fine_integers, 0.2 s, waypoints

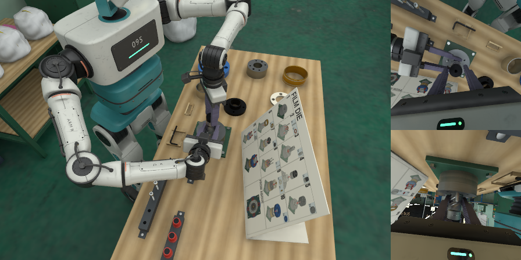R 429 30 81, -32 86 -39, -94 -35 0, 39. L 428 31 143, 0 0 -100, -79 62 -1, 50. Base. Camera 733 -473 824, -37 49 -79, 82 58 -3
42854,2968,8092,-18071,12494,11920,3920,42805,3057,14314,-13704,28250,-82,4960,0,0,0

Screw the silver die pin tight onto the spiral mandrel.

42867,2983,8111,-18075,12463,11912,2937,42812,3043,14315,-13731,28237,-80,3560,2,-4,-1
